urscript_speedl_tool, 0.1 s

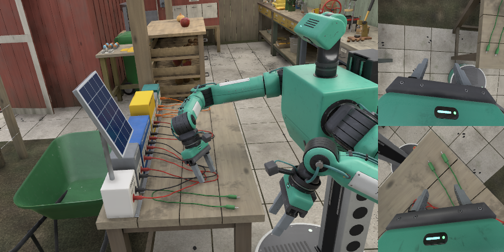R 15 674 973, 34 91 -24, -58 1 -81, 66. L 178 577 614, -42 91 5, 13 0 99, 66. Base. Camera 1610, -3 44 90, 100 8 0

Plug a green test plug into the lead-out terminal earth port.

speedl(in_tool([0.096, 0.048, 0.040, 0.34, 0.01, -0.70]), a=5) # right
rq_move(101) # right
speedl(in_tool([0.000, 0.000, 0.000, 0.00, 0.00, 0.00]), a=5) # left
rq_move(101) # left
set_base([0.000, 0.000, 0.00])
